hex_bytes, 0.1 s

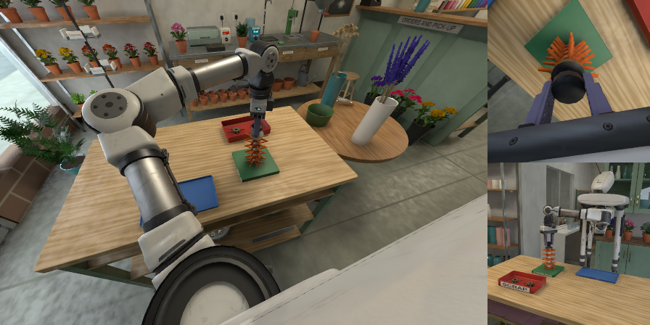R 50 359 490, 0 100 -1, 14 1 99, 39. Base. Camera 561, 0 75 66, 100 0 0

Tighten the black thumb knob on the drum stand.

8008008007FE805A80BB8800800800
